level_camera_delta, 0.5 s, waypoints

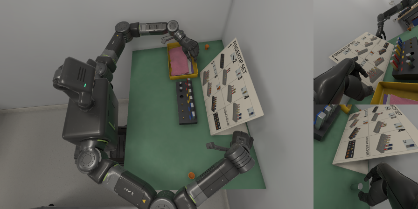R 261 764 149, 19 98 -9, 41 0 91, 18, tips 15 23 124, 15 70 126, 6 43 74, -10 40 66, -21 39 59. L 115 732 656, 31 87 -39, -55 50 67, 14, tips 15 -26 124, 15 -68 126, 6 -43 74, -10 -40 66, -21 -39 60. Base. Camera 846, -13 89 45, 99 14 0

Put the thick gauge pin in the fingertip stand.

R508504502500500500500t500500500i500500500m500500500r500500500l500500500 L500500500500500500501t500500500i500501500m500500500r500500499l500500500 B500500500
